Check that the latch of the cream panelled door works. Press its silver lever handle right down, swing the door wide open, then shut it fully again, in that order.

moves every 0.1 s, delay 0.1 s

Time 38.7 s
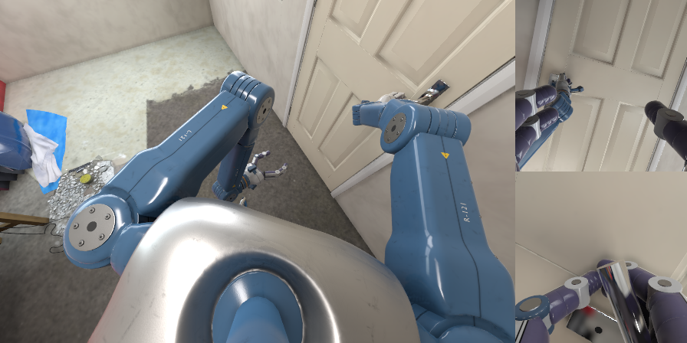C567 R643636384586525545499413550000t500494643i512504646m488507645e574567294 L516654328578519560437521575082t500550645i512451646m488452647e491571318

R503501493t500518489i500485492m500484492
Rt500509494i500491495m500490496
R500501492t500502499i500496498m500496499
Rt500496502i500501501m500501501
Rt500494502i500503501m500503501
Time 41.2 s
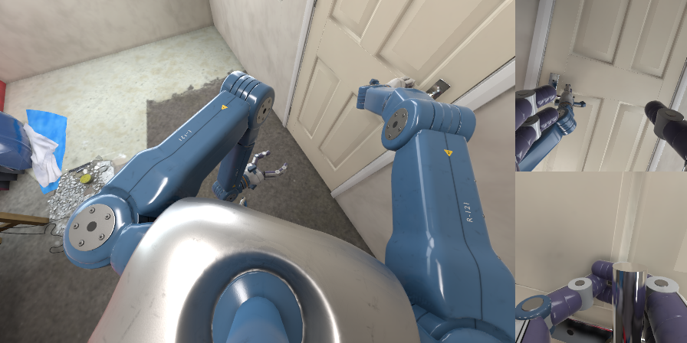C567 R643623390587525543515404525000t500497641i512500643m488500643e572564294 L516654328578519560437521575082t500550645i512451646m488452647e491571318

R486495485502503503500m500488494
R484494485502503502500t500518489
R485496486501503501500
R488500487500502501500
R491501488499502501500
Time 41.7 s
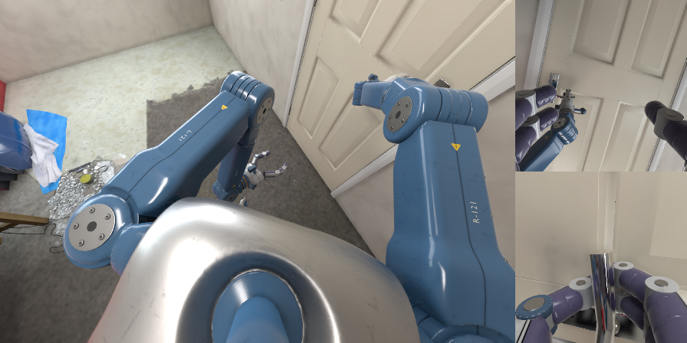C567 R637619388588525540519404518000t500498642i512500644m488500643e569557294 L516654328578519560437521575082t500550645i512451646m488452647e491571318

R493500490500502501500
R495500491t500514493i500490495m500492496
Rt500511494i500492496m500494497
R497499493t500512494i500491495m500493497
Rt500514492i500488494m500490496
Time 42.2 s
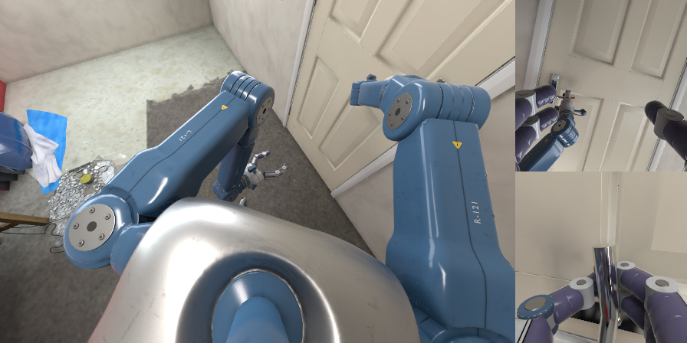C567 R635619386588526539521404518000t500498642i512502645m488502644e567555294 L516654328578520560437521575082t500550645i512451646m488452647e491571318

R498500493t500516490i500486492m500488494
Rt500516490
Rt500517490i500485492m500487493
hold
Rt500516490m500487494
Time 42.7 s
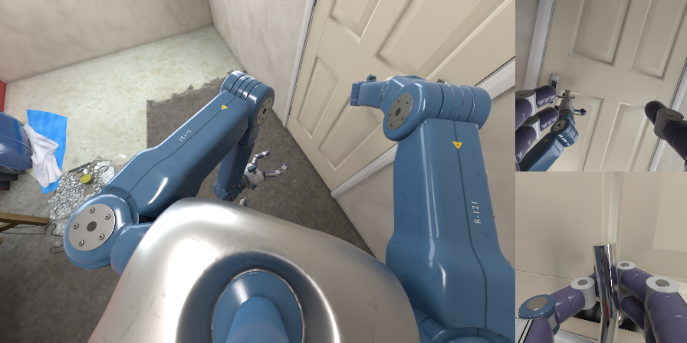C567 R635619386588526538521404518000t500499642i512502645m488502644e567555294 L516654328578520560437521575082t500550645i512451646m488452647e491571318

Rt500510493i500491495m500493496
Rt500495499i500504499m500506500
Rt500481503i500517502m500517503
Rt500480503i500518502m500519503
Ri500516502
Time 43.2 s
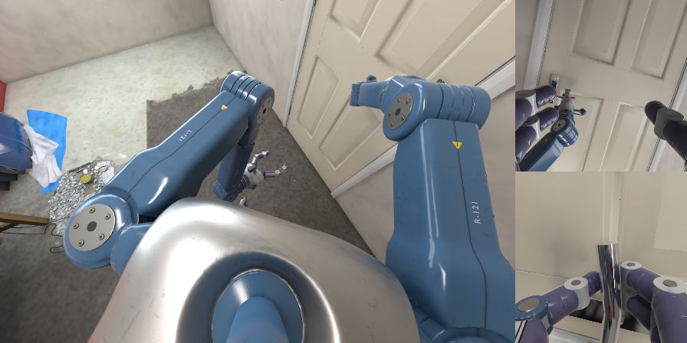C567 R635619386588526539521404517004t500489643i512510645m488510645e567555294 L516654328578520560437521575082t500550645i512451646m488452647e491571318

R498500494499500500500i500508501m500507501
Ri500503500
Rt500496500i500503500m500504500
R496499493t500485500i500515500m500515500
R491496492500500500500t500481500i500519500m500520500
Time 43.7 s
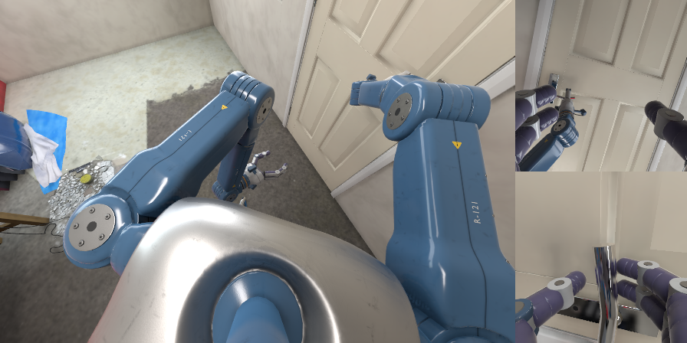C567 R635619386588526539521404518029t500476645i512523647m488522647e567555294 L516654328578519560437521575082t500550645i512451646m488452647e491571318

R483493489500499500500
R476493484500498500500
R471490476500494500500
R469488470500490500500
R472487463500488500500
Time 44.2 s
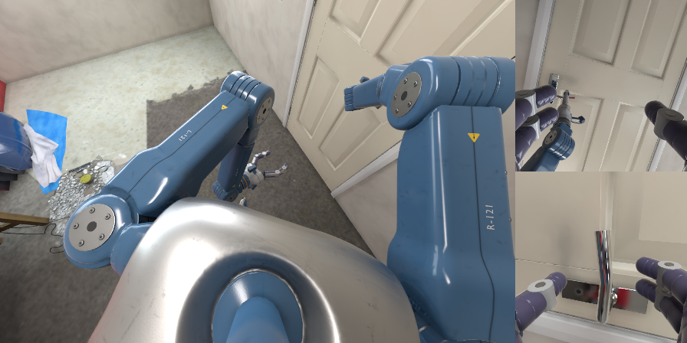C567 R624615379586526545519404519065t500459645i512540647m488541647e561544292 L516654328578519560437521575082t500550645i512451646m488452647e491571318

R476488458500486500500
R482491461500486500500
R488494466500487500500
R493496480500492500500
R497499491
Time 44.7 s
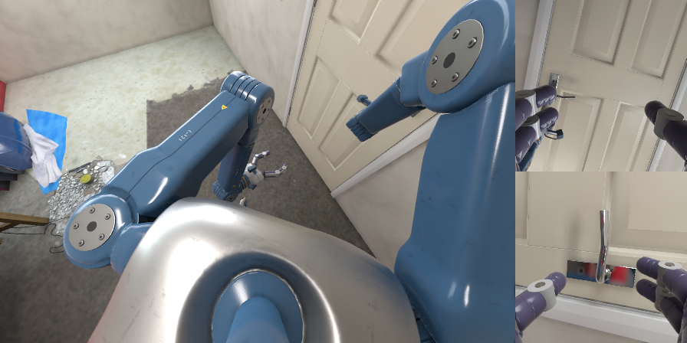C567 R614611361573526564514404523065t500458645i512540647m488541647e554525284 L516654329578519560437521575082t500550645i512451646m488452647e491571318

R499499498
hold
hold
hold
hold
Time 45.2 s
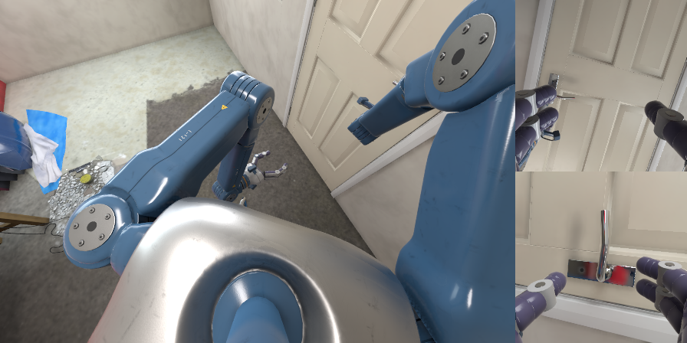C567 R614611361572526564514404523065t500458645i512540647m488541647e554524283 L516654328578519560437521575082t500550645i512451646m488452647e491571318

hold
hold
hold
hold
hold
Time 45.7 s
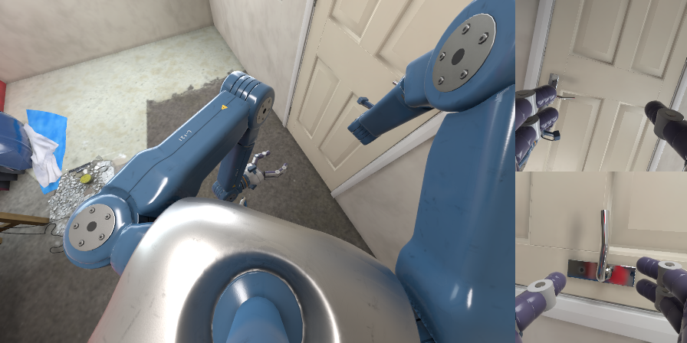C567 R614611361572526564514404523065t500458645i512540647m488541647e554524283 L516654328578519560437521575082t500550645i512451646m488452647e491571318

hold
hold
hold
hold
hold
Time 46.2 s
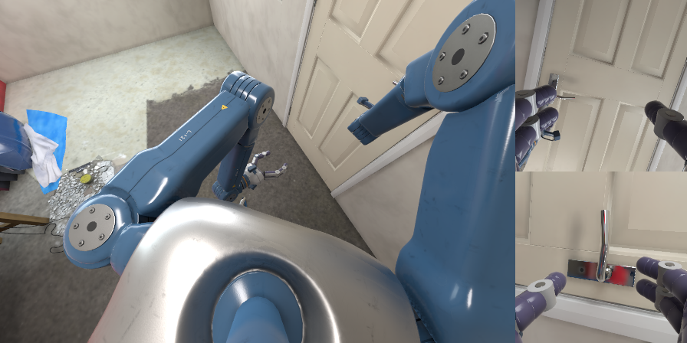C567 R614611361572526564514404523065t500458645i512540647m488541647e554524283 L516654328578519560437521575082t500550645i512451646m488452647e491571318

done
